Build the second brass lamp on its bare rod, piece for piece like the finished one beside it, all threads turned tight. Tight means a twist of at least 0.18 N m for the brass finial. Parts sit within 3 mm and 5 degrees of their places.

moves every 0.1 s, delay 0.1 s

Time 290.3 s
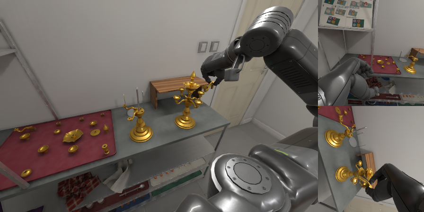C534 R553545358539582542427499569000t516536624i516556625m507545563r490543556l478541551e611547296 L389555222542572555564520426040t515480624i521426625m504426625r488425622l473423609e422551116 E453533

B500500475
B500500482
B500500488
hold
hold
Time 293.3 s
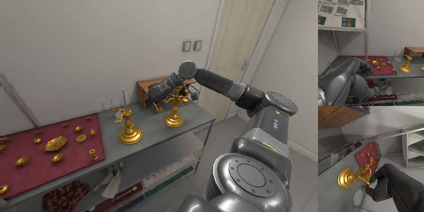C534 R490579372464582544422499438000t516536624i516556625m507545563r490543556l478541551e587557333 L389555222542572556564520426040t515480624i521426625m504426625r488425622l473423609e424551115 E453533

R468507508500481500500
R467508508500481500500
R467509509500481499500
R468509510500481499500e458502520
R471510510500482500500
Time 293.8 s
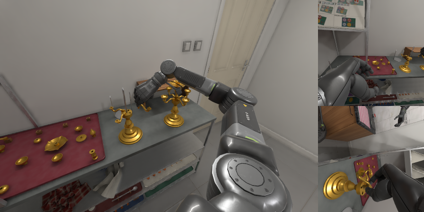C534 R473583376451582529448499414000t516536624i516556625m507545563r490543556l478541551e566560346 L389555221542572556564520426040t515480624i521426625m504426625r488425622l473423609e424551115 E453533

R474511510501485500500
R482515507501489500500
R490515504500494500500
R497509502500498500500
hold
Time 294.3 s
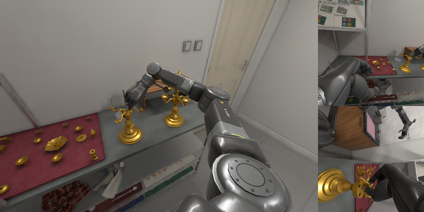C534 R463591379446582518467499406000t516536624i516556625m507545563r490543556l478541551e554562350 L389555221542572555564520426040t515480624i521426625m504426625r488425622l473423609e425551115 E453533

R500499500
hold
hold
Rt503529487
R501499500
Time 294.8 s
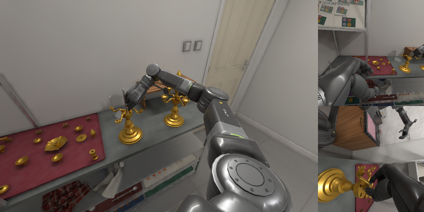C534 R463591379446582518467499406000t516536624i516556625m507545563r490543556l478541551e554562350 L389555221542572556564520426040t515480624i521426625m504426625r488425622l473423609e425551115 E453533

hold
hold
hold
R500500500499499500500
hold
R500500501498499500500
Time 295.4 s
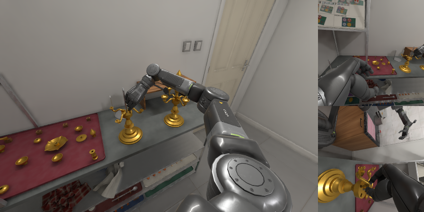C534 R463591379446582517468499405000t515536624i516556625m507545563r490543556l478541551e554562350 L389555221542572556564520426040t515480624i521426625m504426625r488425622l473423609e424551115 E453533

R500500502496498501500
R500500503494496502500
R500501504492495502500
R501502504491495502500
R501502503492496502500
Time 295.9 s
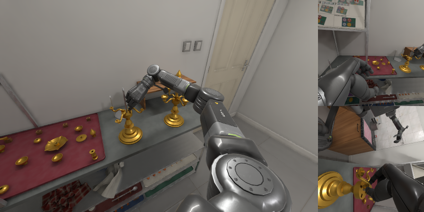C534 R464591380442582504475487404000t515536624i516556625m507545563r490543556l478541551e548564351 L389555221542572556564520426040t515480624i521426625m504426625r488425622l473423609e425551115 E453533

R500502502495497501500
R500502501
R501502501499500500500
hold
R500501500502500499500
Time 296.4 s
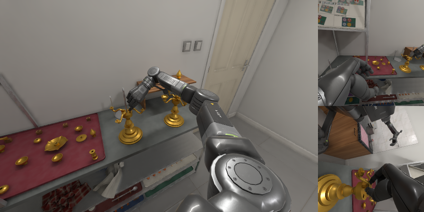C534 R464593381441581498477481404000t515536624i516556625m507545563r490543556l478541551e546565351 L389555221542572556564520426040t515480624i521426625m504426625r488425622l473423609e425551115 E453533

R499501499504500497500
R498501498506501495500
R498502498507501495500
R498503498506500496500
R499503499504500497500
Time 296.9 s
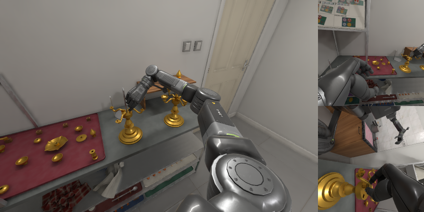C534 R463593380446584507476492403000t515536624i516556625m507545563r490543556l478541551e547563352 L389555221542571556564520426040t515480624i521426625m504426625r488425622l473423609e424551115 E453533

R499503500502500497500
R499504501501500498500
hold
hold
R499500500501500499500
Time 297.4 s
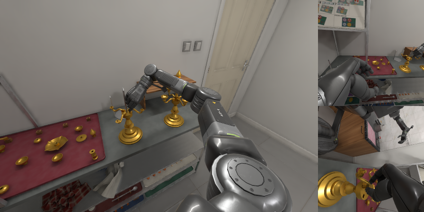C534 R463593380448585509476495403000t515536624i516556625m507545563r490543556l478541551e547563352 L389555222542571556564520426040t515480624i521426625m504426625r488425622l473423609e424551115 E453533

R499497500502500499500
R499495500502500499500
R499493499502500499500
R499494499
hold
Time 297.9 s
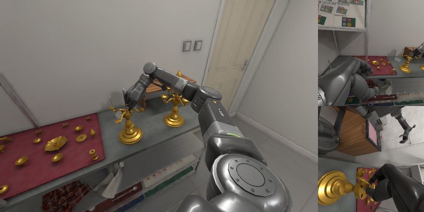C534 R463591379449585512476499403000t515536624i516556625m507545563r490543556l478541551e548562351 L389555221542572555564520426040t515480624i521426625m504426625r488425622l473423609e425551115 E453533

hold
R500499500
Rt505529487
hold
R500499501499500501500e502498499
R501500501498500501500e502498499
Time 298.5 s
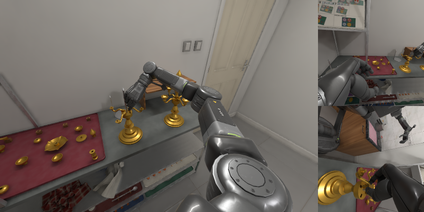C534 R463590379449585511476498403000t516536624i516556625m507545563r490543556l478541551e548561351 L389555221542572556564520426040t515480624i521426625m504426625r488425622l473423609e425551115 E453533

R501500501497501502500
R501501502494501503500
R501502503492500504500
R501502503491500504500
R501502503492501504500
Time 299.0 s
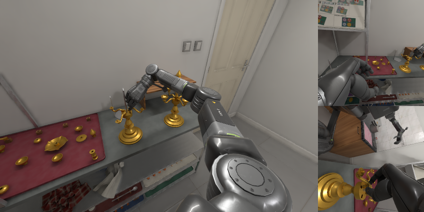C534 R463591380444583502475486404000t516536624i516556625m507545563r490543556l478541551e547563351 L389555221542572556564520426040t515480624i521426625m504426625r488425622l473423609e425551115 E453533

R501503502495500503500
R501504501
hold
R501501501
R501501500502501498500
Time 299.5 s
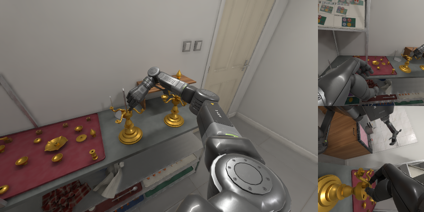C534 R464593380442581498476481405000t516536624i516556625m507545563r490543556l478541551e546565351 L389555221542572556564520426040t515480624i521426625m504426625r488425622l473423609e425551115 E453533

R500501499504501497500
R498502498506500496500
R498503498507500495500
R498503498506500495500
R498503499
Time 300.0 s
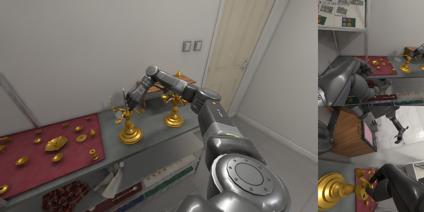C534 R464593380447585507474492404000t515536624i516556625m507545563r490543556l478541551e547563352 L389555222542571556564520426040t515480624i521426625m504426625r488425622l473423609e424551115 E453533

R498503500502500498500
hold
R499504501501500499500
hold
hold
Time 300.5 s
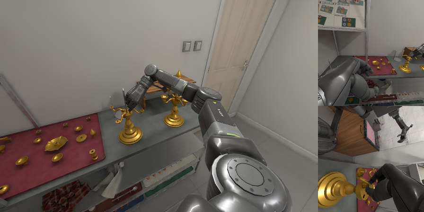C534 R463593380448585509474495404000t515536624i516556625m507545563r490543556l478541551e548563351 L389555222542571556564520426040t515480624i521426625m504426625r488425622l473423609e424551115 E453533

R498500500501500499500
R498497500502500498500
R498495500
R499493499502500499500
R500494499
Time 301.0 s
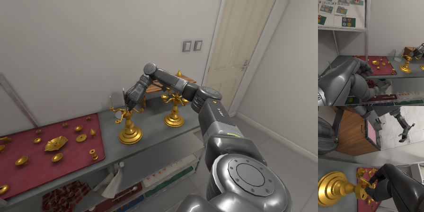C534 R463591379450586511474498403000t516536624i516556625m507545563r490543556l478541551e548562351 L389555221542572555564520426040t515480624i521426625m504426625r488425622l473423609e425551115 E453533

R500496500
hold
hold
R500500500499500501500
hold
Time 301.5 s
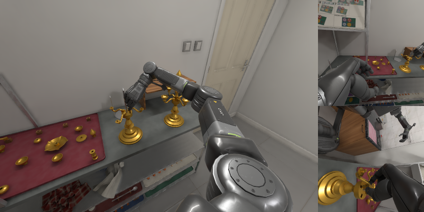C534 R463591379450586512474498403000t516536624i516556625m507545563r490543556l478541551e548562351 L389555221542572556564520426040t515480624i521426625m504426625r488425622l473423609e425551115 E453533

R500500501498500501500
R500500502497500502500
R501501502495499503500
R502502503493498504500
R501502503493498504500e494502501
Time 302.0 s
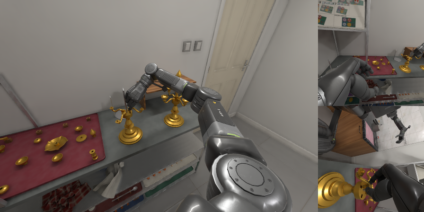C534 R463591380445584505475489404000t516536624i516556625m507545563r490543556l478541551e547563351 L389555221542572556564520426040t515480624i521426625m504426625r488425622l473423609e425551115 E453533

R501502503494499504500
R501502501
R500503500
R500502501
R501501501500500499500
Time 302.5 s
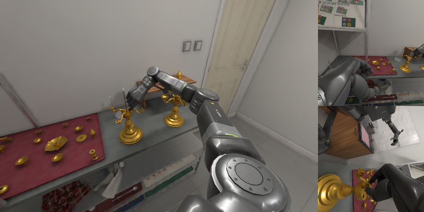C534 R464593380442582500477483404000t516536624i516556625m507545563r490543556l478541551e546564351 L389555221542572556564520426040t515480624i521426625m504426625r488425622l473423609e425551115 E453533

R500501500502500498500
R499501499504500497500
R498501498506500495500
R498502498507501495500
R498503498505500496500
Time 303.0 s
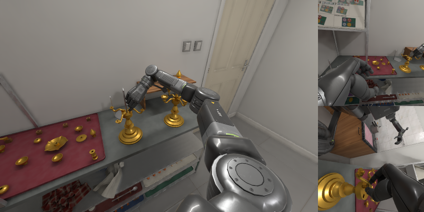C534 R463593380447585507476492403000t515536624i516556625m507545563r490543556l478541551e546563352 L389555221542572556564520426040t515480624i521426625m504426625r488425622l473423609e424551115 E453533

R499503499503500497500
R499503500502500498500
hold
hold
R499500500501500499500
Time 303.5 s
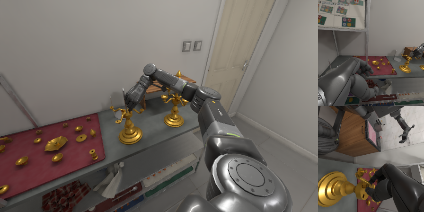C534 R463593380449586510476496403000t515536624i516556625m507545563r490543556l478541551e547562352 L389555222542572556564520426040t515480624i521426625m504426625r488425622l473423609e424551115 E453533

R499497500502500498500
R499494500502500499500
R499493499502500499500
R500494499
hold
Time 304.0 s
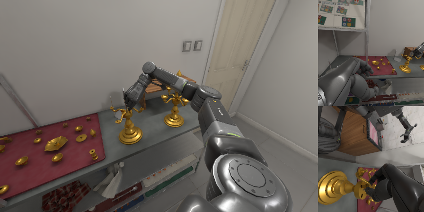C534 R463591379451586513475500403000t516536624i516556625m507545563r490543556l478541551e547561351 L389555221542572556564520426040t515480624i521426625m504426625r488425622l473423609e425551115 E453533

hold
hold
R500499501500500501500
R500500501499500501500
R500500501498500501500
R500500501497500502500
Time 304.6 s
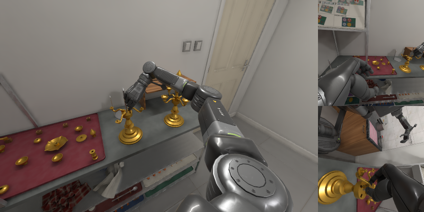C534 R463591379450586511475499403000t516536624i516556625m507545563r490543556l478541551e547561351 L389555221542572556564520426040t515480624i521426625m504426625r488425622l473423609e425551115 E453533

R501501502494500504500
R502502503492500505500
R502502503492499505500
R501501503493499504500
R500502501e498500500
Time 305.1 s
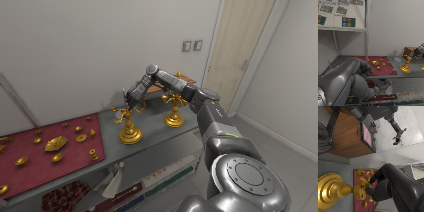C534 R464591380443582501477485404000t516536624i516556625m507545563r490543556l478541551e546564351 L389555221542572556564520426040t515480624i521426625m504426625r488425622l473423609e424551115 E453533

R500503500498500501500
R501502501
R501502501
R500501500502500498500
R499501499505500497500
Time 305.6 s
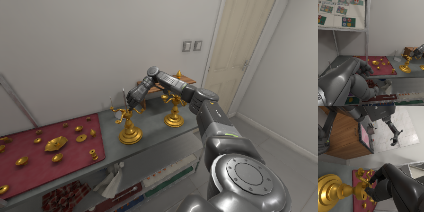C534 R464593380443582500477484404000t516536624i516556625m507545563r490543556l478541551e546564351 L389555221542572556564520426040t515480624i521426625m504426625r488425622l473423609e424551115 E453533

R498501498507501495500
R498502497507501495500
R498503498505500496500
R499503500503500497500
R499503500502500498500
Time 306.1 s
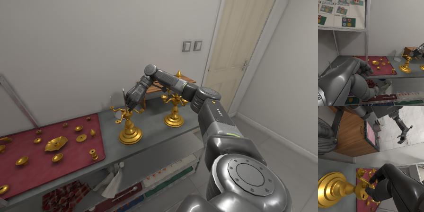C534 R463593380449585509476495403000t515536624i516556625m507545563r490543556l478541551e547562352 L389555222542571556564520426040t515480624i521426625m504426625r488425622l473423609e424551115 E453533

R499504500501500498500
hold
R499503501500500499500
hold
hold
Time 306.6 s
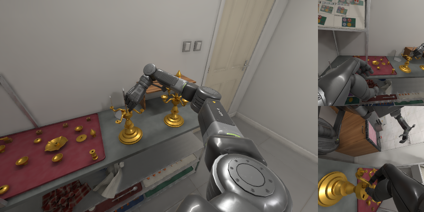C534 R463593380450586510475497403000t515536624i516556625m507545563r490543556l478541551e547562352 L389555222542572556564520426040t515480624i521426625m504426625r488425622l473423609e424551115 E453533

R499501500501500499500
R499497500502500499500
R499495500502500499500
R499493499
R499494499501500500500
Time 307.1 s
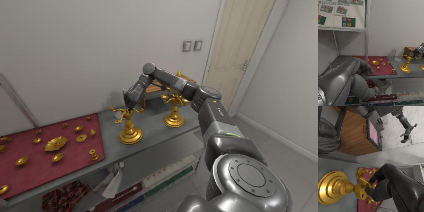C534 R463591379451586512475500403000t516536624i516556625m507545563r490543556l478541551e547561351 L389555221542572555564520426040t515480624i521426625m504426625r488425622l473423609e425551115 E453533

hold
hold
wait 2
R501499501499500501500
R501500501498500502500
R501500501497500503500
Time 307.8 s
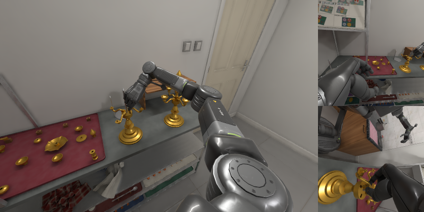C534 R463591379450586512475499403000t516536624i516556625m507545563r490543556l478541551e548561351 L389555221542572556564520426040t515480624i521426625m504426625r488425622l473423609e425551115 E453533

R502501502494499505500
R503502503492499507500
R503503504491499509500
R502502504492499509500
R502501503494500506500
